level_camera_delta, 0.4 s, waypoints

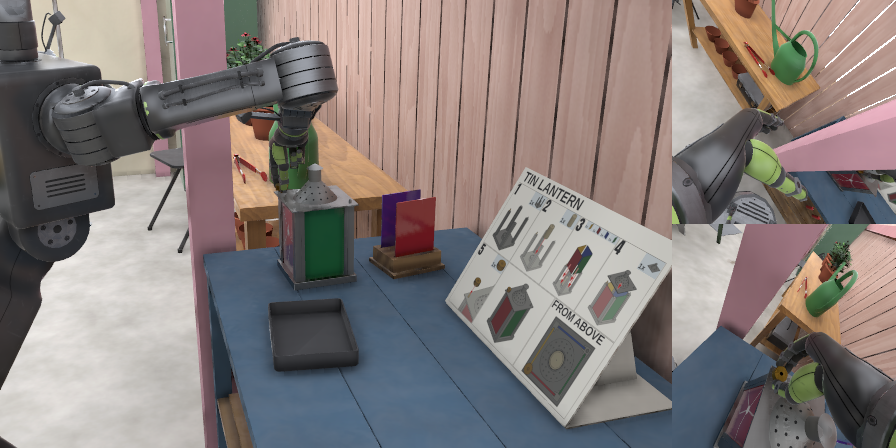R -113 436 1444, 1 100 0, -26 0 97, 17, tips 16 31 124, 23 64 125, 6 63 125, -10 42 57, -22 41 51. L -513 295 1646, 79 46 -41, -25 -37 -90, 96, tips 15 12 123, 21 -106 124, 4 -106 125, -13 -107 122, -28 -104 102. Base. Camera 1427, 0 34 94, 100 0 0

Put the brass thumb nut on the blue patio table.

R500500501500425500485t499512496i500496498m500496498r500501499l500500500 L500500500 B500500500
